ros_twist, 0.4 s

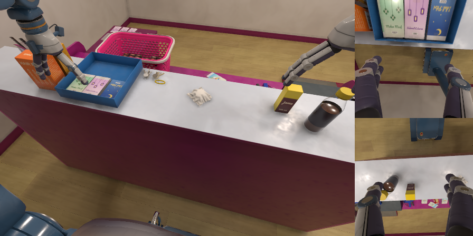R 547 -225 243, 0 0 -100, 0 100 0, 126, tips 0 -75 146, 12 74 147, -12 74 147. L 504 495 152, -5 0 -100, 0 -100 0, 126, tips 0 75 145, 12 -74 146, -12 -74 147. Camera 153 19 510, 60 16 -78, 25 -97 0

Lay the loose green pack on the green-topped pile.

finished: true
